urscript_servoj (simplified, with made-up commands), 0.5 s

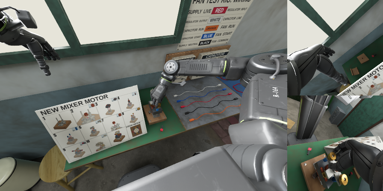R joints 105 59 -118 107 132 -67 -87, 413 -201 955, 0 0 -100, -49 87 0, 21, tips 13 20 104, 20 62 105, 4 44 100, -8 33 55, -18 33 49. L joints 150 44 -124 110 100 -69 59, 502 177 1218, 0 0 -100, -100 0 0, 81, tips 13 10 103, 18 -89 104, 3 -90 105, -11 -90 102, -24 -88 86. Torso joints 721. Base. Camera 133 -25 1388, 63 -20 -75, -31 -95 0
right: servoj([1.8342, 1.0261, -2.0525, 1.8702, 2.2957, -1.1674, -1.5171])
right: rq_move(190)
right: set_thumb([0.013, 0.020, 0.104])
right: set_index([0.020, 0.062, 0.105])
right: set_middle([0.004, 0.044, 0.100])
right: set_ring([-0.008, 0.033, 0.055])
right: set_little([-0.018, 0.033, 0.049])
left: servoj([2.6164, 0.7749, -2.1606, 1.9128, 1.7469, -1.1992, 1.0214])
left: rq_move(0)
left: set_thumb([0.013, 0.010, 0.103])
left: set_index([0.018, -0.089, 0.104])
left: set_middle([0.003, -0.090, 0.105])
left: set_ring([-0.011, -0.090, 0.102])
left: set_little([-0.024, -0.088, 0.086])
set_torso([0.721])
set_base([0.000, 0.000, 0.0000])

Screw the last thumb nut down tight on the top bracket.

right: servoj([1.8334, 1.0315, -2.0543, 1.8896, 2.2941, -1.1692, -1.5112])
right: rq_move(142)
right: set_thumb([0.013, 0.018, 0.105])
right: set_index([0.020, 0.060, 0.105])
right: set_middle([0.007, 0.071, 0.107])
right: set_ring([-0.008, 0.034, 0.056])
left: servoj([2.6095, 0.7706, -2.1615, 1.9044, 1.7469, -1.1962, 1.0175])
set_base([-0.001, 0.000, -0.0009])
